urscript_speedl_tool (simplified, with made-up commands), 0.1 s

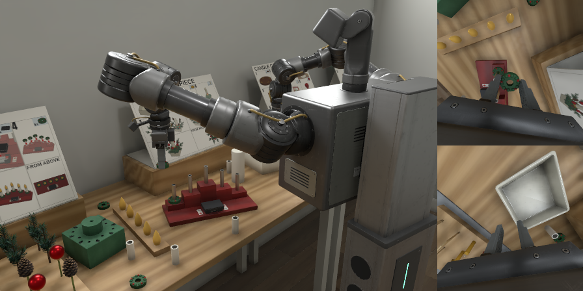R 246 540 1498, 0 100 0, -97 0 -25, 30. L -193 486 1120, -1 100 1, -9 -1 100, 39. Base. Camera 1432, -1 36 93, 100 2 0

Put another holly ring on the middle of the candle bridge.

right: speedl(in_tool([0.000, 0.000, 0.000, 0.00, 0.00, 0.00]), a=5)
right: rq_move(186)
left: speedl(in_tool([-0.223, -0.035, -0.076, 0.00, 0.01, -0.37]), a=5)
left: rq_move(187)
set_base([0.000, 0.000, 0.00])
